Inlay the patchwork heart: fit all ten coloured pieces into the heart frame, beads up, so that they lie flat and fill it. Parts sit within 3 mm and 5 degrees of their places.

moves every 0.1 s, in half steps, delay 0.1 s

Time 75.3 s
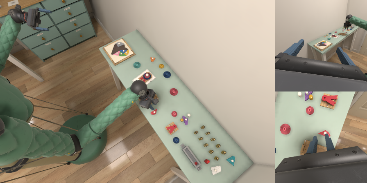C568 R528716310544587479456501410026e408711253 L355667448599507487486537408110e250699346

R507526483
R504516493
R500508497
hold
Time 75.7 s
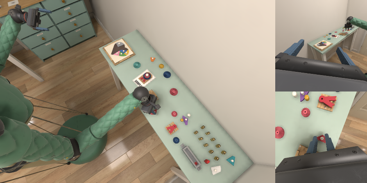C568 R530722306544587479457500410026e407711249 L355667448599507487486537408110e250699346

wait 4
R501500499
hold
hold
hold
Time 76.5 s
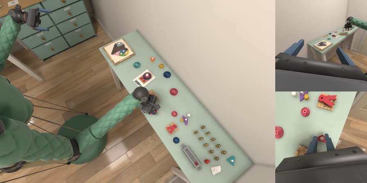C568 R530723306544587479457500410026e406711249 L355667448599507487486537408110e250699346

R500508497
R501518499500498500500
R500524500
R501524499
R500522497
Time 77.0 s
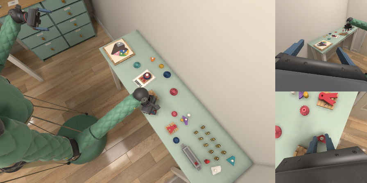C568 R530726306544587479457500410026e406711248 L355667448599507487486537408110e250699346

R500520497
R499516499
R501508499
hold
